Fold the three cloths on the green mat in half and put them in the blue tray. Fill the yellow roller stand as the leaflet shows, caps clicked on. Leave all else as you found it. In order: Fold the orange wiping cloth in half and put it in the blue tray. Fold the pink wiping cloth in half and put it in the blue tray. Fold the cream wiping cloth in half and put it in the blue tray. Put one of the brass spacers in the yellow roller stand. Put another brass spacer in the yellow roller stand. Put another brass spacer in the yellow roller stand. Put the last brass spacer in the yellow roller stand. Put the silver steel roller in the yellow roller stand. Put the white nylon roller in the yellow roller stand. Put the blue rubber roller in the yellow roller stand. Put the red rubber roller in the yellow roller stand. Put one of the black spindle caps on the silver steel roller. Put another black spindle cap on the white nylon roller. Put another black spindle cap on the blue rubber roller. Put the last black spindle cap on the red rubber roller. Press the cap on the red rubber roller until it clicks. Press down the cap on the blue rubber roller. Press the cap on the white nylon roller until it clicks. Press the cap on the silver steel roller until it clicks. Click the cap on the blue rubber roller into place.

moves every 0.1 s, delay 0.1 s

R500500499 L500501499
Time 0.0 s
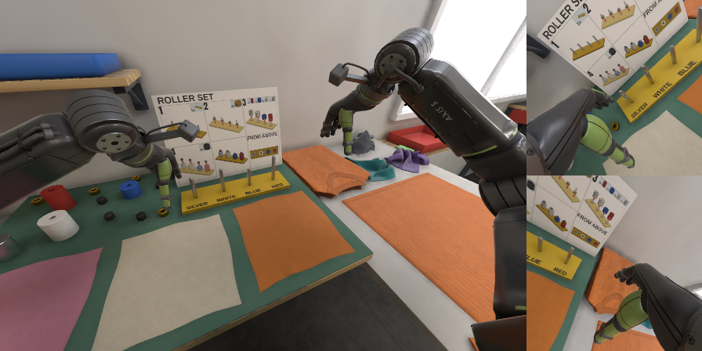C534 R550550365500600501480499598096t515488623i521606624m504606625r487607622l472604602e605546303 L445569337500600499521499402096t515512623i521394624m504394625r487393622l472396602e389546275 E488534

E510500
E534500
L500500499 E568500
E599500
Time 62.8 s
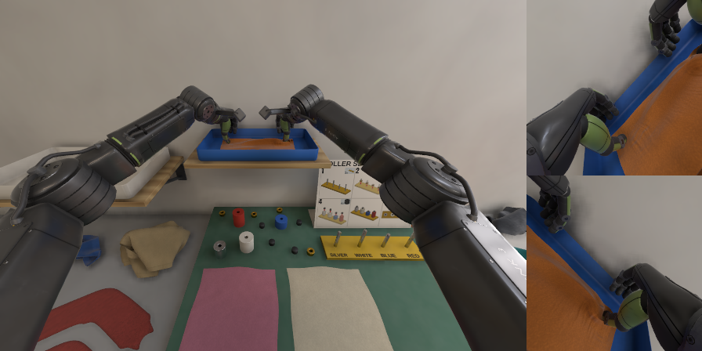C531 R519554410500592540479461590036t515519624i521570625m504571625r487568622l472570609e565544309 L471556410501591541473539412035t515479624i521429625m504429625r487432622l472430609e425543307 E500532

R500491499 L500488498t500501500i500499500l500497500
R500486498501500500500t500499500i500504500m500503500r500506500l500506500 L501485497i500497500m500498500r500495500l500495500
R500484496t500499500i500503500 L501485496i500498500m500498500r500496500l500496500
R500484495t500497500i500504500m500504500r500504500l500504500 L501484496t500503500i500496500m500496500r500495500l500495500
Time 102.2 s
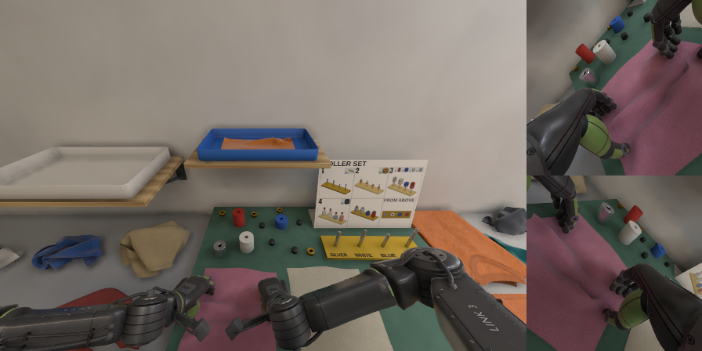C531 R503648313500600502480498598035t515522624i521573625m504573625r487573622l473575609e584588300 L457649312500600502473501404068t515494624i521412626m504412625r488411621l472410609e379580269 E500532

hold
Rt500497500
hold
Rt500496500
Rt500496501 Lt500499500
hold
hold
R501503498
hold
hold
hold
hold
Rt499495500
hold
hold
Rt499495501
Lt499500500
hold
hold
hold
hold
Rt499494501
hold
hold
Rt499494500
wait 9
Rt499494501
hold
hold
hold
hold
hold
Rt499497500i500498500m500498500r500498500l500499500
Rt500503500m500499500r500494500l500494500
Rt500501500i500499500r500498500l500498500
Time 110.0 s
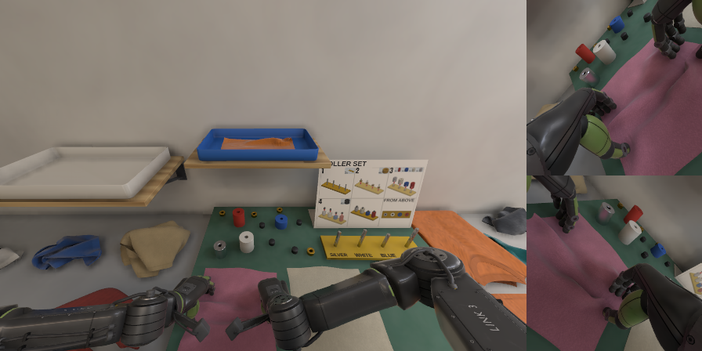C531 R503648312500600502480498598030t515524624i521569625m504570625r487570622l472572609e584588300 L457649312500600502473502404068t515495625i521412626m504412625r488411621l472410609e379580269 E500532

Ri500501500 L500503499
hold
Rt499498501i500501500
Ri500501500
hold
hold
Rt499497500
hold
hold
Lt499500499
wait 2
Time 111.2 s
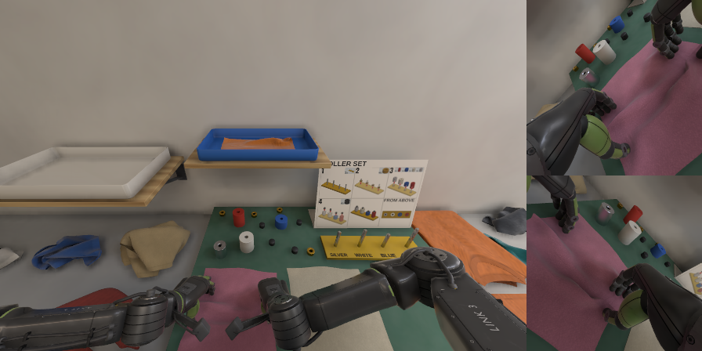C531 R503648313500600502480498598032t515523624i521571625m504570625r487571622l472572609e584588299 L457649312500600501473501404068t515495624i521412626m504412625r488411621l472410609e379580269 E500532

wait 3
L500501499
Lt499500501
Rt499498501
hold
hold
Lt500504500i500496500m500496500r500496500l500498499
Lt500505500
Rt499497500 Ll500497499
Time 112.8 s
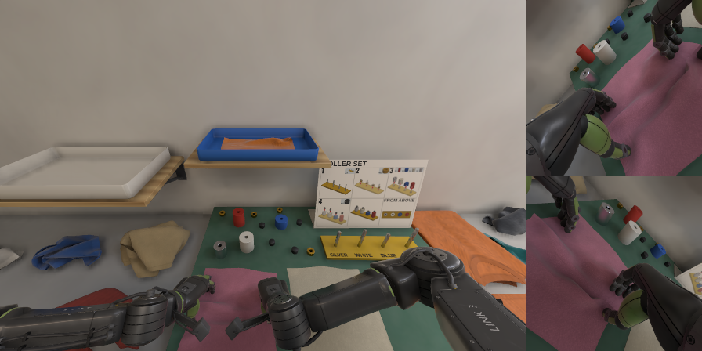C531 R503648313500600502480498598032t515523624i521571625m504570625r487571622l472572609e584588299 L457649312500600502473502404074t515497625i521408626m504408625r488409621l472407608e379580269 E500532

Lt501485500i500508500m500505499r500505500
Lt501484500i500508500m500505499r500503500l500503500
Lt501485500i500506500m500505500r500504500l500504500
Lt501489499i500504500m500505500r500506500l500505500
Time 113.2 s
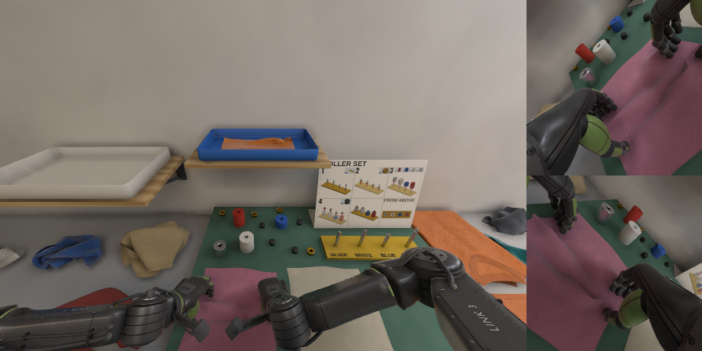C531 R503648313500600502480498598032t515523624i521571625m504570625r487571622l472572609e584588300 L457649312500600501473501404058t515489625i521417626m504414625r488415621l473414609e379580269 E500532

Lt500504500i500496500m500499501r500498500l500499500
Lt500507500
Lt500509500r500496500
Ll500498500
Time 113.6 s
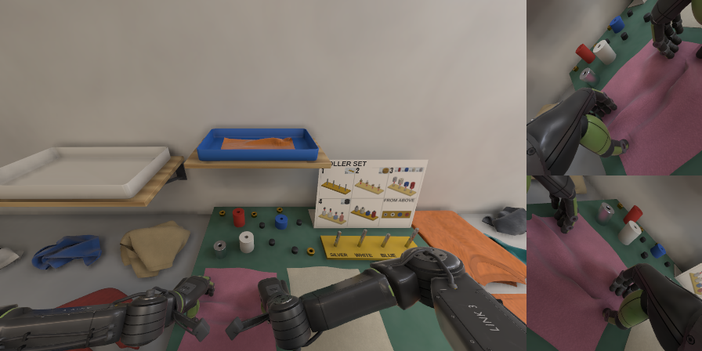C531 R503648313500600502480498598032t515523624i521571625m504570625r487571622l472572609e584588299 L457649312500600502473502404061t515490625i521414626m504413626r488413621l472413609e379580269 E500532

Lt500508499
R500501499 L500500499
hold
Lt501502500
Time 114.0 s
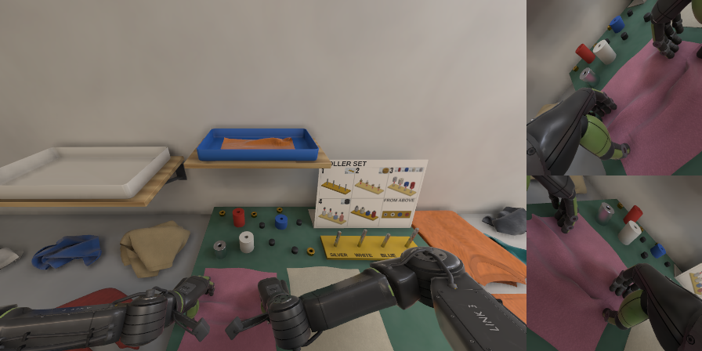C531 R503648313500600502480498598033t515523624i521571625m504570625r487571622l472572609e584588299 L456649312500600502473502404069t515497624i521413626m504413626r488413622l472411609e379580269 E500532

R501501499 Lt500497501
Rt500498501
hold
L501501499t500498500
hold
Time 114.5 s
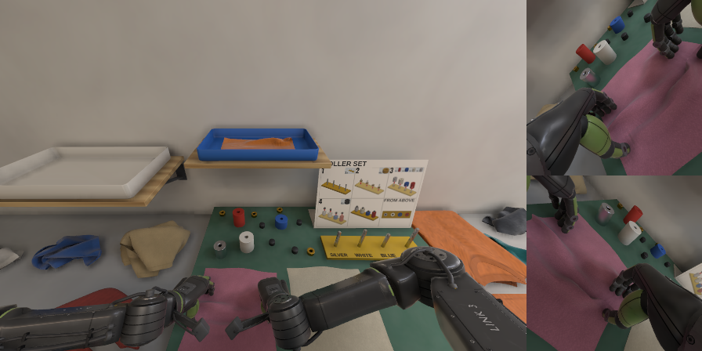C531 R503648313500600502480498598032t515523625i521571625m504570625r487571622l472572609e584588300 L457649312500600502473502404065t515493625i521413626m504413626r488413622l472411609e379580269 E500532

Rt500499500
hold
hold
Lt500498500
hold
Rt500499499
hold
hold
hold
hold
Lt501499500
hold
Rt500500501
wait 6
Lt500499499
hold
hold
Lt500501501
Lt500497501i500504500m500504500r500504500l500503500
Rt500500499 Lt500488500m500503499r500505500l500505500
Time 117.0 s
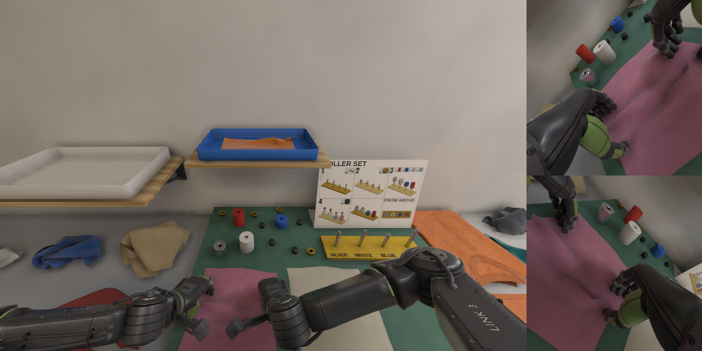C531 R503648313500600502480498598032t515523625i521571625m504570625r487571622l472572609e584588299 L457649312500600502473502404064t515492624i521413626m504413626r488413622l472411609e379580269 E500532

Lt501476497i500510499m500505499
L500501500t502468493i500514498m500508498r500504500l500503500
Lt500503500i501500500m500500501l500502500
Rt500501500 Lt499517503i500495501m500500501r500501500l500501500
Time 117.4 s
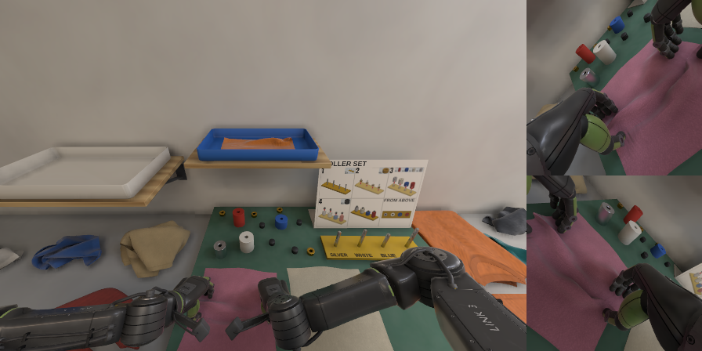C531 R503648313500600502480498598032t515523624i521571625m504570625r487571622l472572609e584588299 L457649312500600502473502404027t516466621i521426624m504421624r488419622l472417609e379580269 E500532

Li500494501
Rt500501501
Lt500505500
Lt500505500
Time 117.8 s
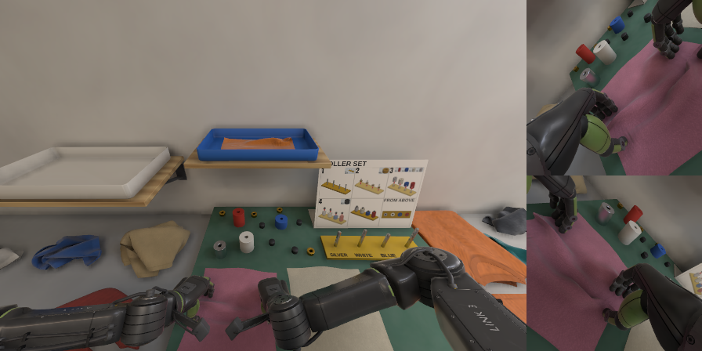C531 R503648313500600502480498598032t515523625i521571625m504570625r487571622l472572609e584588299 L457649312500600502473502404050t515484624i521420626m504420625r488420622l472418609e379580269 E500532

Lt500499500i500501500r500504500l500504500
Lt500493500i500503500m500502500r500506500l500506500
L501502499t501487498i500506499m500503499
Lt501482497i500508499m500504499
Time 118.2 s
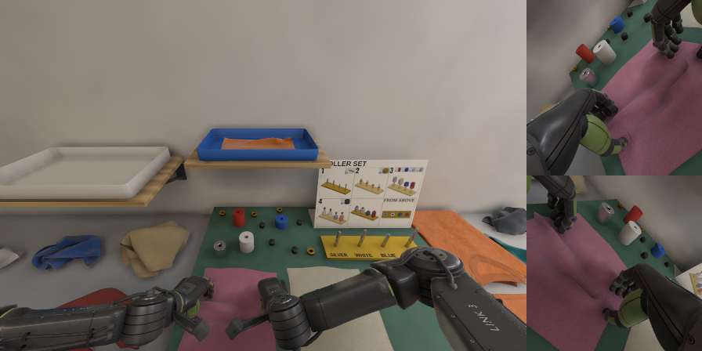C531 R503648313500600502480498598032t515523625i521571625m504570625r487571622l472572609e584588300 L457649312500600502473502404044t515482624i521423625m504421625r488425622l472423609e379580269 E500532

Lt501487498i500505499m500503499r500502500l500502500
L500501500t500496500i500502500m500503500r500503500l500503500
Rt500501499 Lt499514502i500494501m500499501r500496500l500496500
Lt499512502i500497501m500500501r500497500l500497500
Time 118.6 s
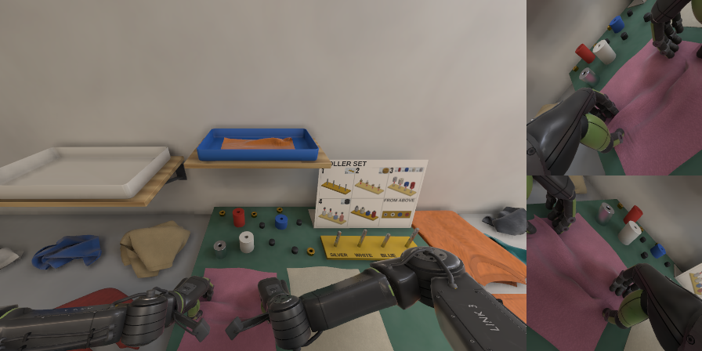C531 R503648313500600502480498598032t515523625i521571625m504570625r487571622l472572609e584588299 L457649312500600502473502404032t515473623i521426625m504424625r488426622l472424610e379580269 E500532

Lt500510501
Lt500502501r500505500l500504500
Lt501495500i500503500m500501500l500505500
Lt502482496i500509498m500504499
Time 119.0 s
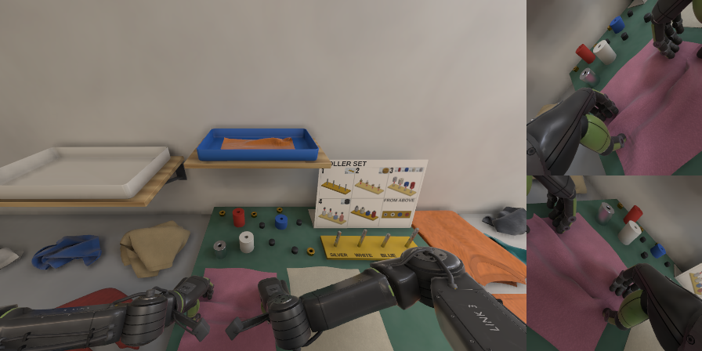C531 R503648313500600502480498598032t515523624i521571625m504570625r487571622l472572609e584588299 L457649312500600502473502404038t515478624i521425625m504424625r488427622l472425609e379580269 E500532

L500502499t503469490i499516496m500508498r500502500l500503500
L501502500t500504501i500501500m500504500l500500499
Lr499500500
Li501493502r500499500l500499500
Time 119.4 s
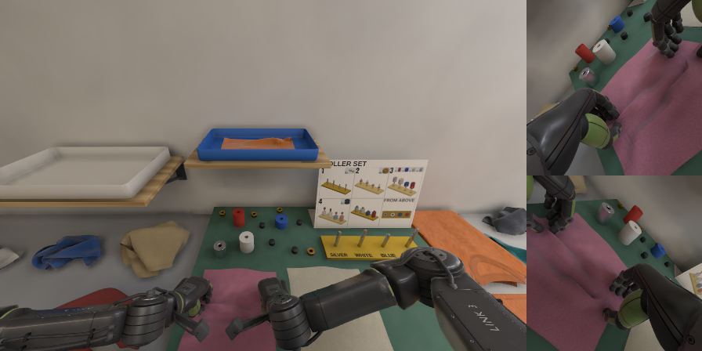C531 R503648313500600502480498598032t515523624i521571625m504570625r487571622l472572609e584588299 L457649312500600502473502404022t516468623i521432625m504430625r487429622l472427609e379580269 E500532

Rt500500501 Lt499510502m500499501
Lt499509501
Lt499509501
Lt499509501
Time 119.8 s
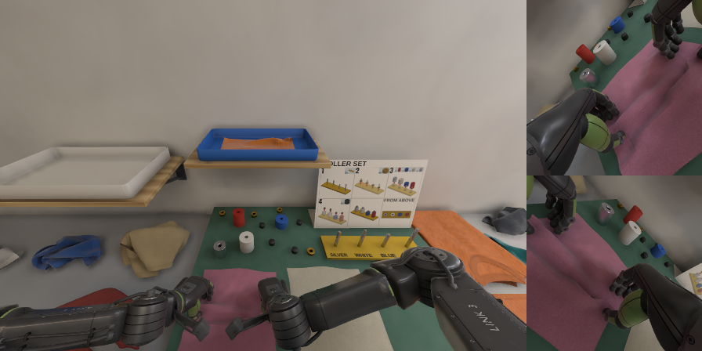C531 R503648313500600502480498598032t515523625i521571625m504570625r487571622l472572609e584588299 L457649312500600502473502404030t515475624i521429625m504429626r488428622l472426609e379580269 E500532

hold
Rt500504499i500499500r500494500l500495500 Lt500498500i500502500m500502500r500506500l500506500
R500501500t501510498i500495499m500498500 Lt501485497i499508499m500505499
R500501501t500504500i500495500m500496500r500496500l500497500 Lt503471490i499515496m501508497r500505500
Rt500507499i500497500m500498500r500498500l500498500 Lt505459481i499521492m501512495r500503500l500503500
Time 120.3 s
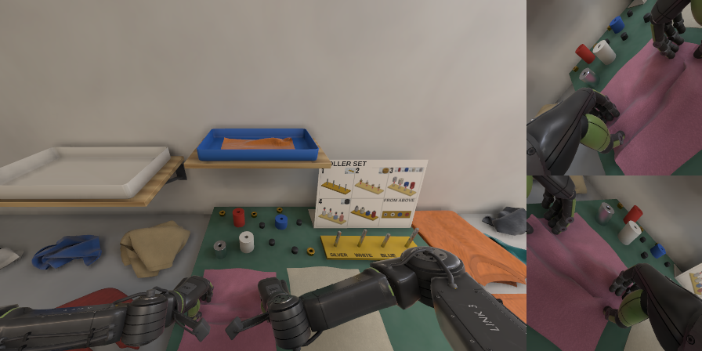C531 R503648313500600502480498598023t516529624i521567625m504568625r487566622l472568609e584588300 L457649312500600502473502404011t516462621i521438624m504434624r488434622l472432609e379580269 E500532

R500501501t501517495i500492498m500495499r500497500l500497500 Li500517493m500511496r500504500l500504500
R500501501t500504499i500498500m500499500r500496500l500496500 L500501499t503482491i500513496m500507499r500504500l500504500
R500501501t501510497i500493499m500496499l500496500 Lt503481490i499516494m500505499r500504500l500504500
R501500501t499493503i500499501m500496501l500498500 L500501499t503483491i498517494m500505499r500504500l500504500
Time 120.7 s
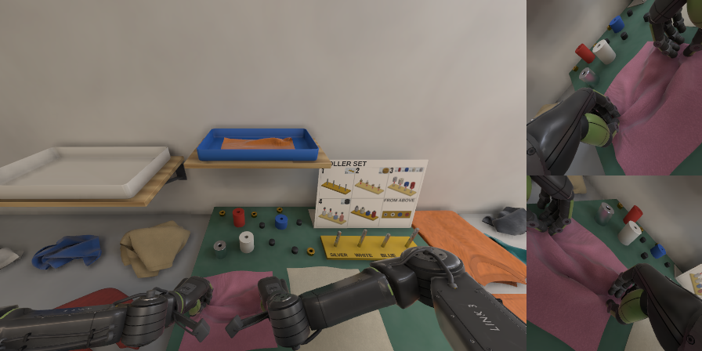C531 R503648314500600502480498598010t516538622i521562625m504565625r487562622l472564609e584588300 L457649312500600502473502404000t517450617i522439624m504442622r488439622l472437609e379580269 E500532

R501500501t499496503i500498501r500497500l500497500 Lt503482490i498518493m500507498r500504500l500504500
R500501501t499496502i500499501m500496500 Lt503483491i499518494r500503500
R500501501t500501500i500497500r500495500l501495500 L500502500t504478487i500521492m501508497r500503500l501503500
R501501501t502518494i500491497m500495498r500495500l501495500 Lm501508497
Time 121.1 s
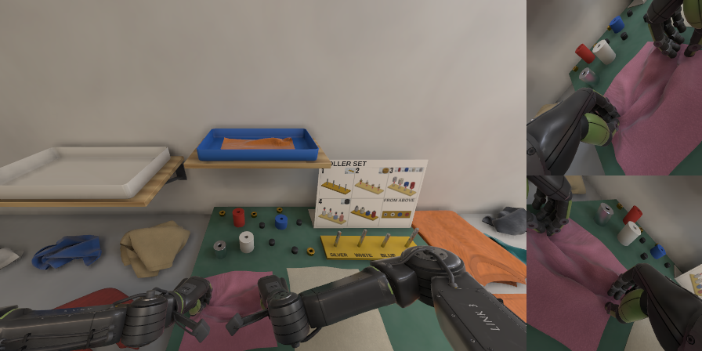C531 R503648314500600502480498598009t515535624i521559625m504559625r487558622l472560609e584588300 L456649312500600502473502404000t517450618i522440624m504444623r488443622l472441609e379580269 E500532

R501501501t504532485i499484493m500491496 Lt504476485i498522491m501509497r500502500l500502500
R500501501t506538477i499480490m500489495l500498500 Lt503476485r500502500l500502500
R500501501t500494504i500499502m500499502r500494500l500495500 Lt503476485i492520491m500510496r500502500l500502500
Ri501499501m500500503l500495500 Li490518492m500511495r500503500l500502500
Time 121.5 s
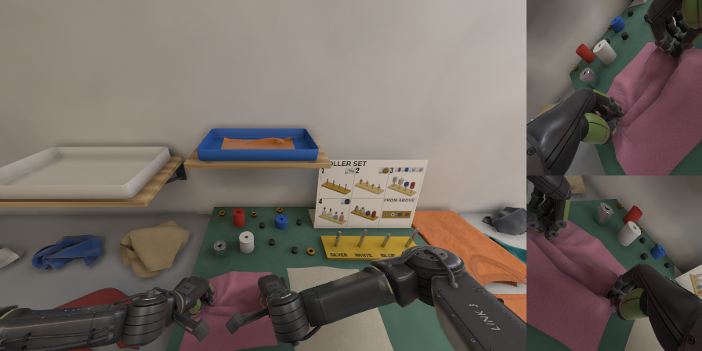C531 R503648315500600502480498598000t515549620i520556625m504553623r487553622l472555609e584588300 L456649312500600502473502404000t518448618i530445624m504444624r488445622l473444609e379580269 E500532

Rt500494504i501496500m500499502r500494500l500494500 Lt503475484l500502500
Rt500501501i500494499m500496500l500496500
Rt500503501m500495500 Li490518492m501511495l500501500
Ri500494499m500495500
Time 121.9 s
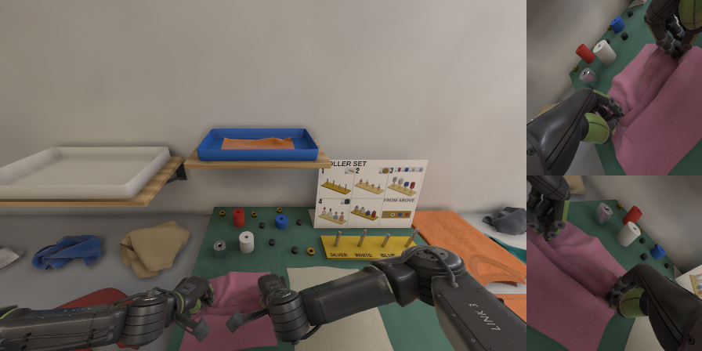C531 R503648315500600502480498598000t514544625i521554626m504552626r487548622l472549610e584588300 L457649312500600502473502404000t517448618i530445624m504444624r488448622l472446609e379580269 E500532

Rt501503500i500493499m500495500 Li490519491r500501500l500501500
Rt502516494i499488496m501493497 L500503499t504474483m500512495
R501501499t504534484i497479491m501488494 L500502499i492520490
R501499499t508547471i496472485m502485491 L499500500i494522489
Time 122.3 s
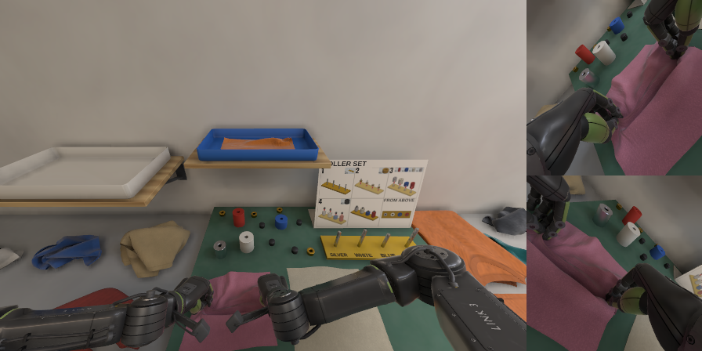C531 R503648315500600502480498598000t514546625i522551626m503548626r487548622l472549609e584587300 L457649312501600502473502404000t515447618i523443625m502444625r488449622l472447609e378580269 E500532

R500495499t508546471 L499497500i496524489r500501500l500501500
R500493499t508541473 L499494500m503513494
R500492499 L500492499t506474483
R501492499t508537475 L501492499i497525488r500501500l500501500
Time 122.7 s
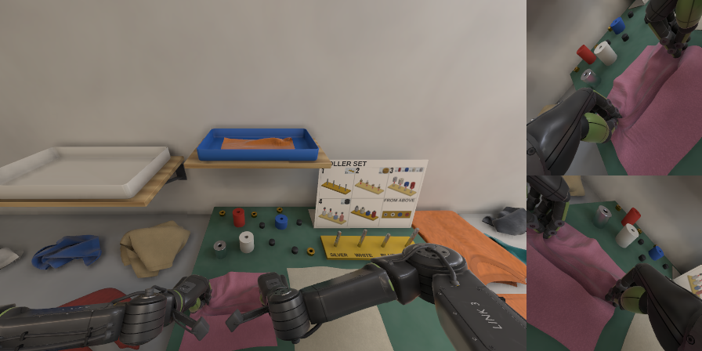C531 R503645315500600502480498598000t513554622i522549625m503547625r487548622l472549609e584586300 L457647312500600502473502404000t515447619i523442626m504444625r488449622l472447609e378579268 E500532

R501492500 L501492500
R500493500m503488493 L500492500t506474482
R500494499 L500493500
R500495499t501489502i499501500m501504500r500503500l500504500 L501495499
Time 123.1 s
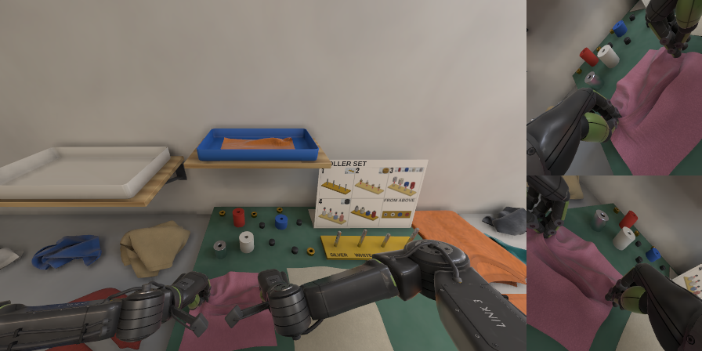C531 R503642315500600502480498598000t514554622i522550625m503547625r487548622l472549609e584584301 L457643312500600502473502404000t515447619i522442626m504444625r488450622l472448609e378577268 E500532

Ri500501500 L501497499
R501499499t500490501
Rt500498499i500495499m500501500
Rt499499499
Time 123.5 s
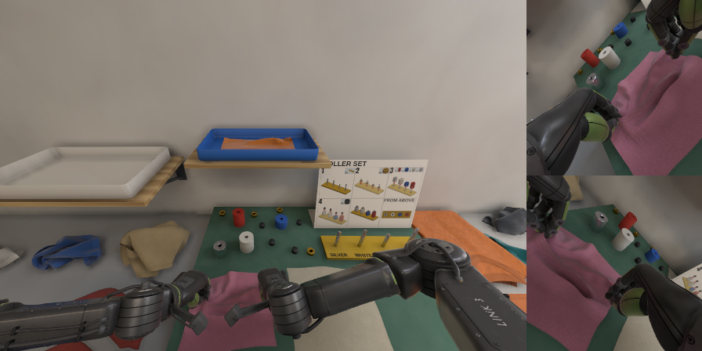C531 R503640315500600502480498598000t515550621i523552626m504548624r487550622l472553609e584584301 L457642312500600502473502404000t515447619i522442626m504444625r488450622l472448609e378577268 E500532

R500501500t498496500i500498499
Rm500502501
Rt498495500i499500500m499503501r500501500 L500500499
Rt498490501i500503501m499507502r500504500l500503500 L501498499
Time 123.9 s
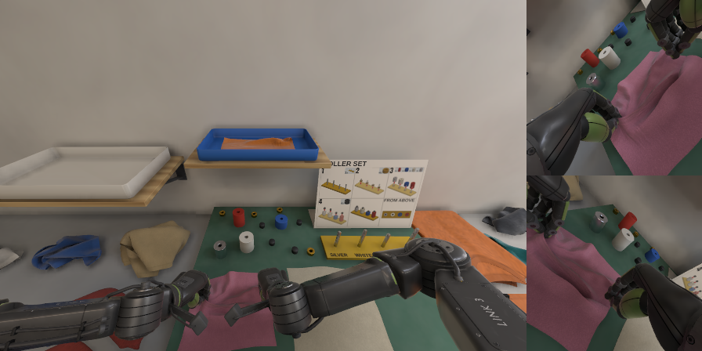C531 R503641315500600502480498598000t515549620i524552626m504547624r487551622l472553609e584584301 L457642312500600502473502404000t515447619i522442626m504444625r488450622l472448609e378577268 E500532

R501500499t497481502i501510502m498514502r500508500l500510500 L501496500
R501499499t497480502i501512501m498514502r501508499l500508500 L501496500
R501499499t499484502i500515502m500513501r501508499l500509500 L501495500
R501499499t501490501i499510500m501509500r500510500l500508500 L502494500
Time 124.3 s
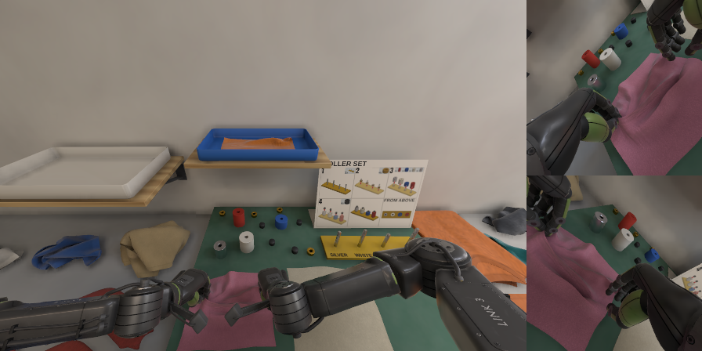C531 R504640315500600502480498598019t512529622i525565628m502563626r488560621l472563609e585583301 L457640313500600502473502404000t515447619i522442626m504444625r488450622l472448609e378576269 E500532

Rt502491501i499509499m501509499r500512500l500510500 L502494500
R501500499t502493501i498506498m501508499r500511500l500510500 L502495499
R502499499t501493501i498507499m501508500r500509500l500510500 L501495499
Rt501493501i499507499m501508500r500509500l500509500 L501495500
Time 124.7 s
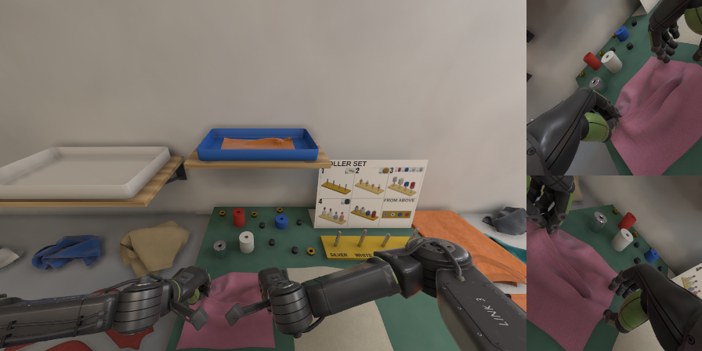C531 R504640315500600502480498598040t514519623i522574626m503574625r488574621l472575610e585583301 L457638313500600502473502404000t515447619i522442626m504444625r488450622l472448609e378575269 E500532

Rt501491500i499509499m501509500r500510500l500510500 L501495500
R501500500t501492501i500508500m500508500r500508500l501506500 L502495500
R501499500t501492501i499507500m500508500r500508500l500507499 L501495500
R501499499t500493501i499507500m500507500r500507500l500507499 L501495500
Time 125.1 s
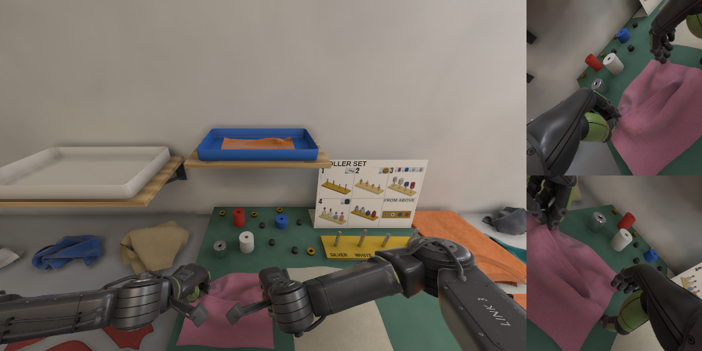C531 R504639315500600502480498598060t515509624i522585626m504584626r488585621l473586609e585583301 L458635313500600502473502404000t515447619i522442626m504444625r488450622l472448609e378575270 E500532

Rt500493500i499507499m500508500r500508500l500507498 L501495500
R501500499m500505500l500504499 L501497499
Rl500502499 L501499499
hold
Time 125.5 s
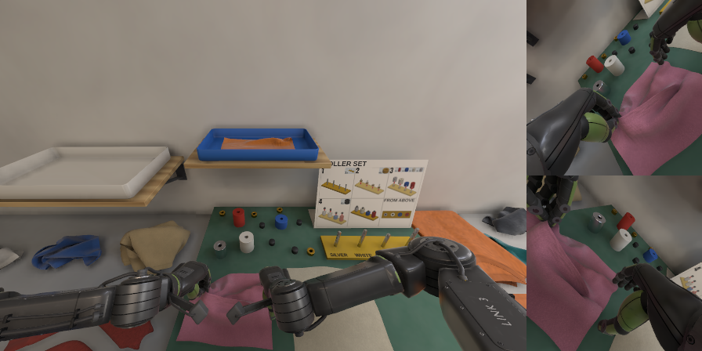C531 R504639315500600502480498598074t515502625i521591625m504591626r488592621l472592608e586582301 L458634313500600502473502404000t515447619i522442626m504444625r488450622l472448609e378574270 E500532

hold
hold
L501497501
L502494503
L503491504
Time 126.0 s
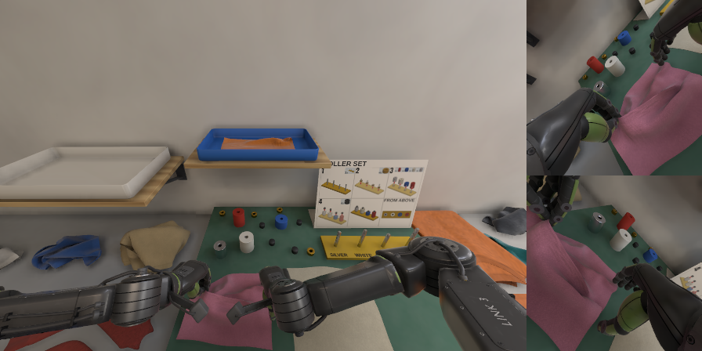C531 R504639315500600502480498598074t515502625i521592625m504592626r488592621l473591609e586582301 L458632314500600502473502404000t515447619i522442626m504444625r488450622l472448609e378574271 E500532

L503490505
L503489505e503491507
L503489505e503491507
L504489506e503495506
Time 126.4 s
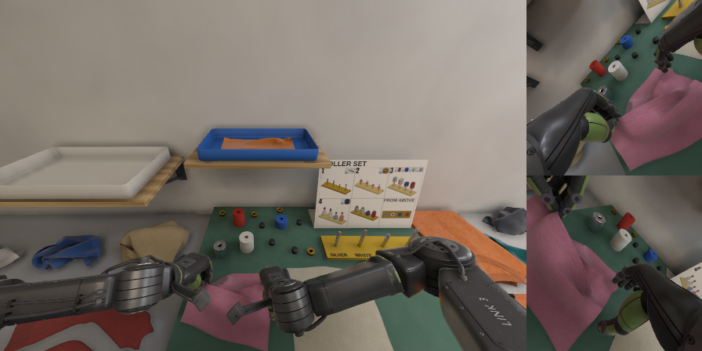C531 R504639315500600502480498598074t515502625i521592625m504592626r488592621l473591609e586582301 L460627317500600502473502404000t515447619i522442626m504444625r488450622l472448609e379571273 E500532

L504489506
L503489506
L503490505
L503489505
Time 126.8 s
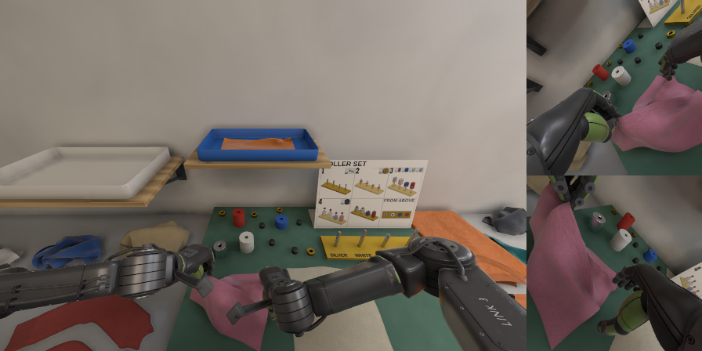C531 R504639315500600502480498598074t515502625i521592625m504592626r488592621l473591609e586583301 L461623320500600502473502404000t515447619i522442626m504444625r488450622l472448609e380569275 E500532

L503490505
L503492504
L502494503
hold
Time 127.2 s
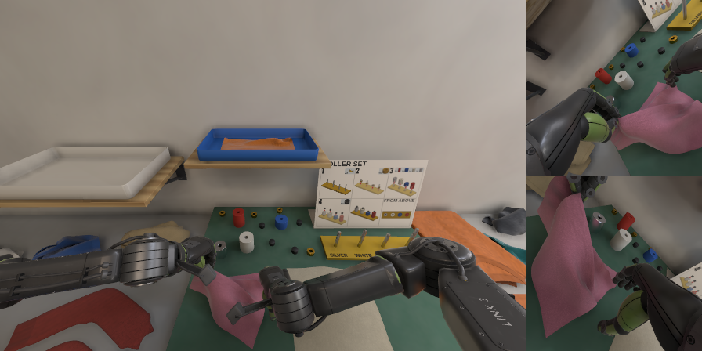C531 R504639315500600502480498598074t515502625i521592625m504592626r488592621l473591609e586583301 L462619322500600502473502404000t515447619i522442626m504444625r488450622l472448609e381568277 E500532

hold
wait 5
R500500500 L501500501
R499500500 L502499503
R497501501 L504497505
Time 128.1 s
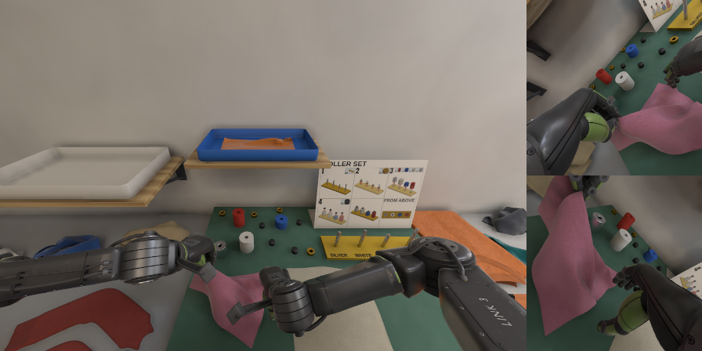C531 R504639315500600502480498598074t515502625i521592625m504592626r488592621l473591609e585583301 L462619323500600502473502404000t515447619i522442626m504444625r488450622l472448609e381568278 E500532

R497501501 L504496506
R497501501 L504496506
R498500501 L504496506
R498500501 L504496506
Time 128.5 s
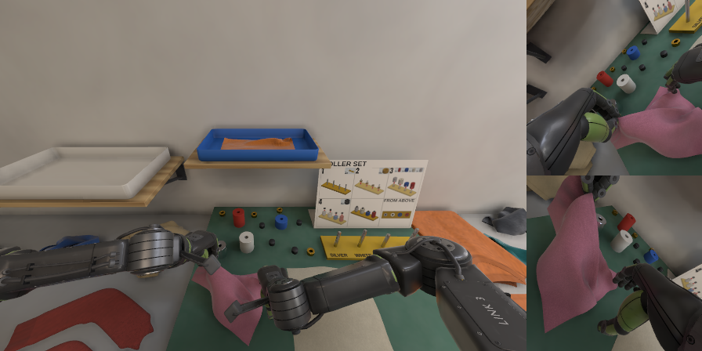C531 R503639316500600502480498598074t515502625i521592625m504592626r488592621l473591609e584583302 L464617325500600502473502404000t515447619i522442626m504444625r488450622l472448609e383567280 E500532

R497500501 L504496506
R497501501 L504496506
R498501501 L504496506
R498501501 L503497505
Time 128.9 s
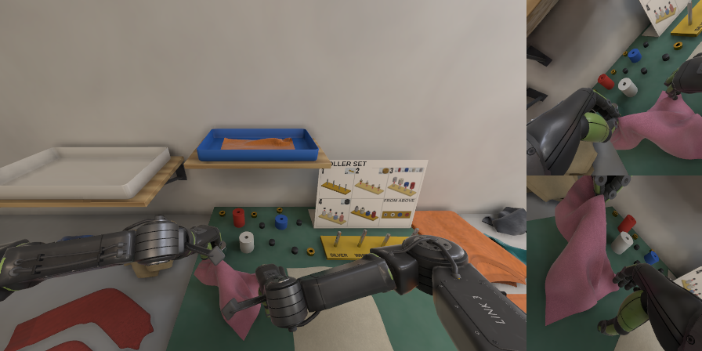C531 R502639317500600502480498598074t515502625i521592625m504592626r488592621l473591609e583583302 L465615329500600502473502404000t515447619i522442626m504444625r488450622l472448609e385566283 E500532

L502499503
hold
R500500499 L501500499
hold
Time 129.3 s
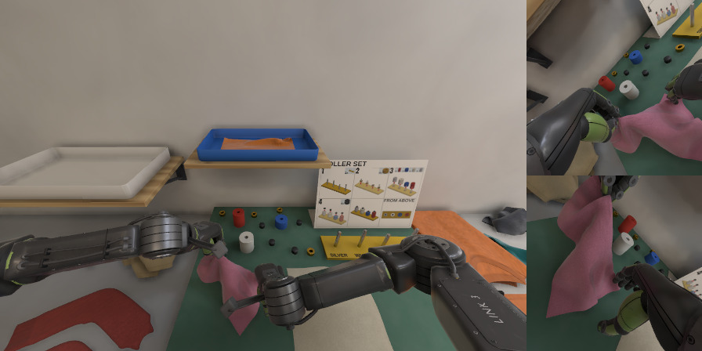C531 R501639318500600502480498598074t515502625i521592625m504592626r488592621l473591609e582583302 L466614330500600502473502404000t515447619i522442626m504444625r488450622l472448609e386566283 E500532

L500500499
hold
hold
hold
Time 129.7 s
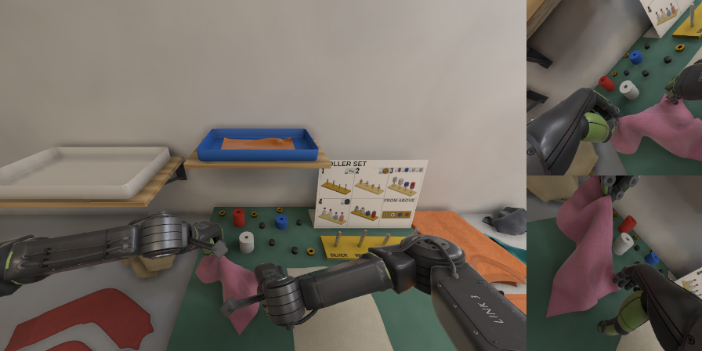C531 R501639318500600502480498598074t515502625i521592625m504592626r488592621l473591609e582583302 L466614330500600502473502404000t515447619i522442626m504444625r488450622l472448609e386566283 E500532

hold
L498503498
L495505497
L493507497
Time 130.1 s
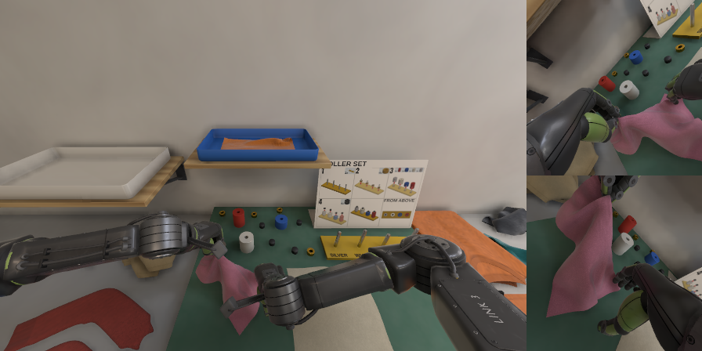C531 R501639318500600502480498598074t515502625i521592625m504592626r488592621l473591609e582583302 L465615330500600502473502404000t515447619i522442626m504444625r488450622l472448609e385567282 E500532

L491508497
L490509496
L491509496
L492509497
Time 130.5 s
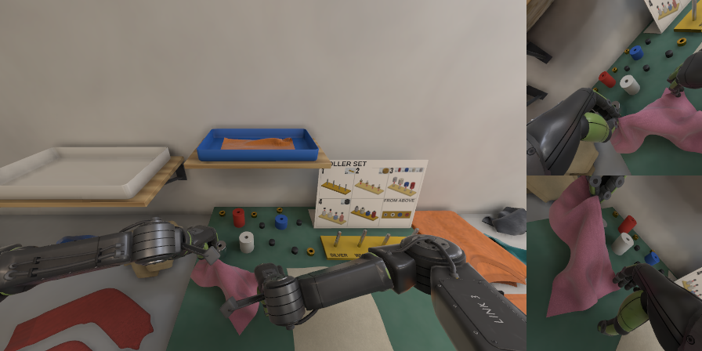C531 R501639318500600502480498598074t515502625i521592625m504592626r488592621l473591609e582583302 L461618329500600502473502404000t515447619i522442626m504444625r488450622l472448609e382568278 E500532

L492510497
L492510496
L492510496
L492510496
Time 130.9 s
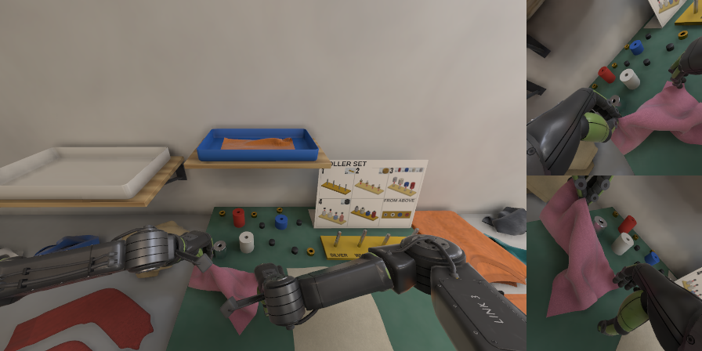C531 R501639318500600502480498598074t515502625i521592625m504592626r488592621l473591609e582583302 L457623328500600502473502404000t515447619i522442626m504444625r488450622l472448609e379569274 E500532

L492510497
L493510497
L492511497
L493511496e497499494
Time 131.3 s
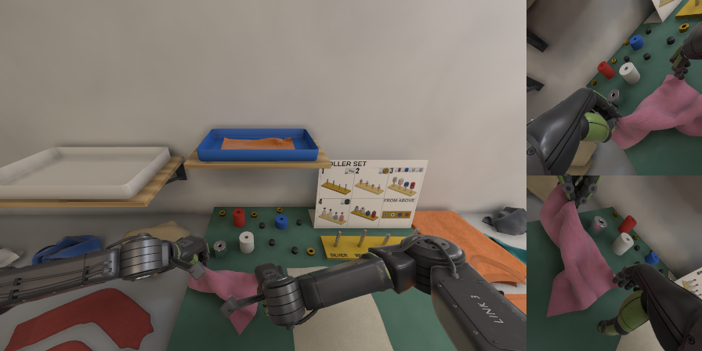C531 R501639318500600502480498598074t515502625i521592625m504592626r488592621l473591609e582583302 L454627327500600502473502404000t515447619i522442626m504444625r488450622l472448609e377570271 E500532

L494510496
L495508497
L497506498
L499504499
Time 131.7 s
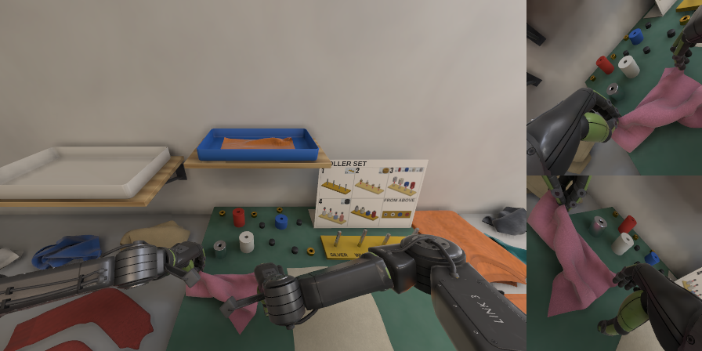C531 R501639318500600502480498598074t515502625i521592625m504592626r488592621l473591609e582582302 L451631326500600502473502404000t515447619i522442626m504444625r488450622l472448609e376570269 E500532

hold
hold
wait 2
L502497497
L504494496
